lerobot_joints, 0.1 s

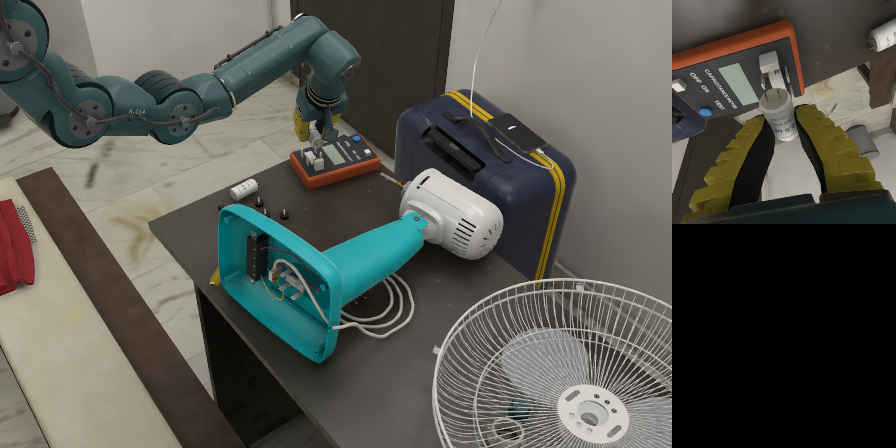R joints -9 26 24 47 24 -89 -70, 527 120 854, 7 43 -90, -98 18 0, 19. Torso joints 342. Base. Camera -161 -921 1764, 43 60 -68, 81 -58 0
{"j1.pos": -8.6, "j2.pos": 26.1, "j3.pos": 24.2, "j4.pos": 47.1, "j5.pos": 24.2, "j6.pos": -88.9, "j7.pos": -69.9, "grip.pos": 21, "t1.pos": 342.0, "forward.pos": 0.0, "left.pos": 0.0, "turn_left.pos": 0.0}

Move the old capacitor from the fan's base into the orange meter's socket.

{"j1.pos": -8.9, "j2.pos": 27.3, "j3.pos": 22.7, "j4.pos": 45.7, "j5.pos": 24.3, "j6.pos": -87.4, "j7.pos": -70.2, "grip.pos": 9, "t1.pos": 342.0, "forward.pos": 0.0, "left.pos": -0.2, "turn_left.pos": 0.0}
